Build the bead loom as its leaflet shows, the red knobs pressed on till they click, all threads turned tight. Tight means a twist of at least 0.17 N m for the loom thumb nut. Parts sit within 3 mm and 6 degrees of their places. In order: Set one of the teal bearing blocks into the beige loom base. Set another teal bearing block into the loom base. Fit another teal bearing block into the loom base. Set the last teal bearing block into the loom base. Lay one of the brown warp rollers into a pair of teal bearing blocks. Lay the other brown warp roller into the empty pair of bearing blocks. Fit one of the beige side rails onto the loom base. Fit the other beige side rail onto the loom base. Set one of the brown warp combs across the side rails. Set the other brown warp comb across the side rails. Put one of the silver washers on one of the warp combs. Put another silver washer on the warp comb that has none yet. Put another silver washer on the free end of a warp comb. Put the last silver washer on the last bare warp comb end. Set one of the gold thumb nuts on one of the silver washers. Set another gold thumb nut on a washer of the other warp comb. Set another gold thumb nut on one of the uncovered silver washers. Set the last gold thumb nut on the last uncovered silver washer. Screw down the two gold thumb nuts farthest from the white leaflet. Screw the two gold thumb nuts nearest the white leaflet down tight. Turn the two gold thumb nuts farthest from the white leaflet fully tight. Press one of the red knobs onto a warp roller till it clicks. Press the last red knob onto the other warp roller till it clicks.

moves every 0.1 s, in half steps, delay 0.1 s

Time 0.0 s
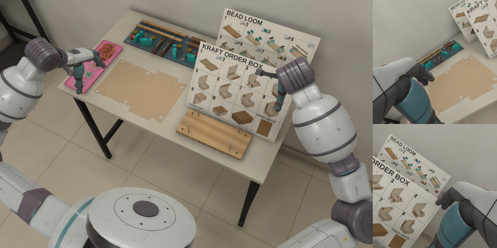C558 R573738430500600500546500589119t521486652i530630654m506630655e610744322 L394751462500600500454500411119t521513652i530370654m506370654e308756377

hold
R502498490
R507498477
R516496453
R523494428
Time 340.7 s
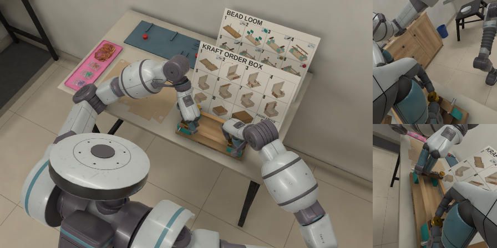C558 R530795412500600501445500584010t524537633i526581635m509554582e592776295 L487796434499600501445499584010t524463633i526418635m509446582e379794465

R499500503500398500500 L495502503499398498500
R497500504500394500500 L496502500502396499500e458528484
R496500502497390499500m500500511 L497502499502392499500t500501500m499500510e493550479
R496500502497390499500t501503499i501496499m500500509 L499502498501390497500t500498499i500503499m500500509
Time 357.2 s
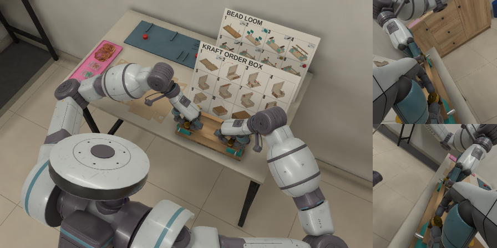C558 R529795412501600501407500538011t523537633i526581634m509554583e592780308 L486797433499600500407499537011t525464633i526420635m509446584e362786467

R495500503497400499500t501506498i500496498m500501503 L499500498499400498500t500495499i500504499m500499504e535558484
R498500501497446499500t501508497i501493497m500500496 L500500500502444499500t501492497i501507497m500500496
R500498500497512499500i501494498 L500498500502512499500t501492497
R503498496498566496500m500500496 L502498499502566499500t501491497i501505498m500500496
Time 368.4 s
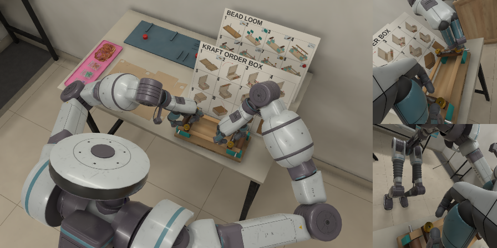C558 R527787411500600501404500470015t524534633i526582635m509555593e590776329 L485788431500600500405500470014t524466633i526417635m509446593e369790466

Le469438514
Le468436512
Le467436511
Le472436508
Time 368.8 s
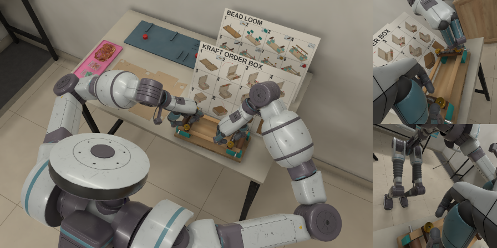C558 R527787411500600501404500470015t524534633i526582635m509555593e590776329 L485788431500600500405500470014t524466633i526417635m509446593e364779469

Le474438507
Le478438505
Le483454502
hold
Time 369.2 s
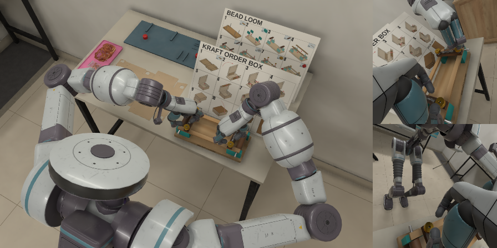C558 R527787411500600501404500470015t524534633i526582635m509555593e590776329 L485788431499600500405500470014t524466633i526417635m509446593e359766470

hold
hold
L500498500
R500494500e496504505 L500492500
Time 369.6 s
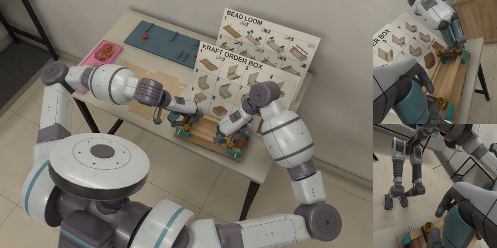C558 R527787411500600501405500470015t524534633i526582635m509555593e590776329 L485788431500600500405500470014t524466633i526417635m509446593e358763470

R500484500e491506509 L500484500e505506497
R500474500e488500511 L500474500e508506494
R500466500e487490509 L499468498e507498492
R500456500e486480507 L500456500502500499500e506482490
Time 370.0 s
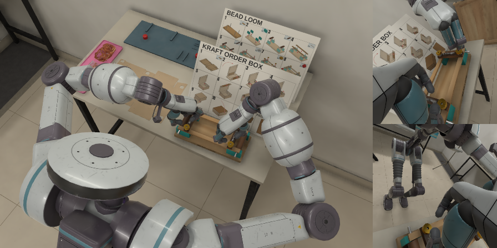C558 R527785411500600501405500470015t524534633i526582635m509555593e589777331 L485786431500600500405500470014t524466633i526417635m509446593e359764470

R499450498e487474509 L499450498e506476490
R500444500e488470511 L500444500e507470492
R500448500e489470510 L500448500e508468494
R500456500e490470507 L501456502e503470494
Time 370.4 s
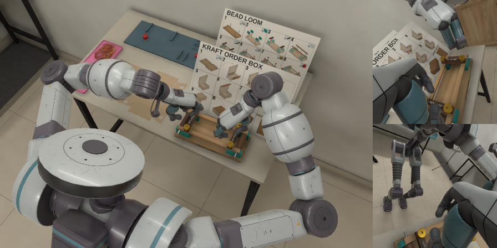C558 R527773410500600501404500470015t524534633i526582635m509555593e586772332 L485775431500600501405501470014t524466633i526417635m509446593e360759468

R500462500e490470503 L500460500e502470492
R500454500e491464505 L500454500e502466492
R500456500e493464504 L500456500e501466493
R500458500e493466504 L500458500e502466495
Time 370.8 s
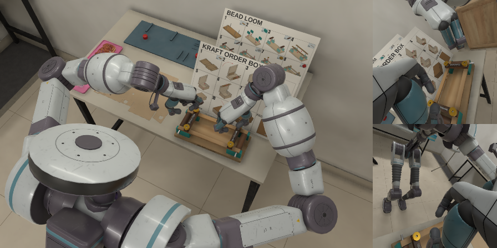C558 R527764410500600501405500470015t524534633i526582635m509555593e584765333 L485765431500600501405500470014t524466633i526417635m509446593e361752467

R501462502e493468504 L500462500e502468495
R501460502e493466504 L500460500e502468495
R500460500502500499500e494464501 L500460500e502466495
R499454498e493464504 L500456500e502464495
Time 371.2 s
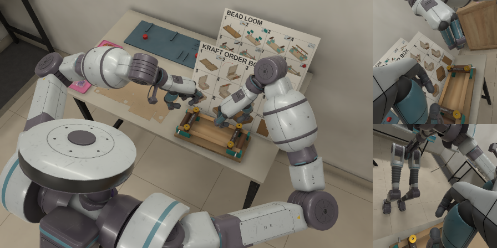C558 R527756411500600501404500470015t524534633i526582635m509555593e583758334 L485757431500600501405500470014t524466633i526417635m509446593e361745465

R499454498e493462504 L500454500e502464495
R500458500e493462504 L500456500e501464493
R501460502e494462501 L500460500e499464494
R500458500e492462502 L500460500e499464494
